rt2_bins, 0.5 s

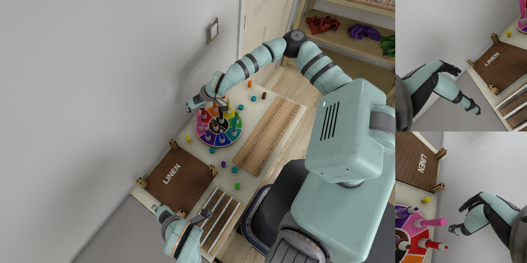R 607 -56 935, 25 -16 -96, 64 77 4, 25, tips 12 13 105, 13 64 105, 6 37 58. L 396 329 1006, 0 0 -100, -100 0 0, 81, tips 13 10 103, 18 -89 104, 3 -90 105. Base. Camera 223 294 1684, 37 -32 -87, -80 -59 -12

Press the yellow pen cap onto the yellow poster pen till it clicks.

0 137 174 83 139 144 57 171 128 128 128 128 128 128 128 128 130 128 128 128 128 128 128 0 128 128 128 128 128 128 128 128 128 128 128 128
